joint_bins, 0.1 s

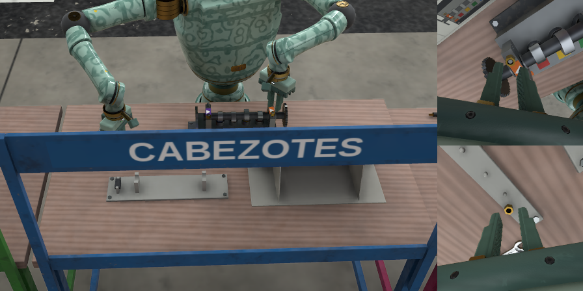R joints 88 89 -97 104 -120 89 -54, 371 -508 64, -1 1 -100, 68 -73 -1, 23. L joints 101 8 -92 81 -121 109 155, 488 -14 172, -1 0 -100, -89 -45 1, 20. Torso joints 332. Base. Camera 1720 -679 1359, -66 26 -70, 35 94 1

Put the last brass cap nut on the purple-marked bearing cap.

127 128 128 128 129 126 128 54 128 128 128 128 128 128 128 47 128 128 128 128
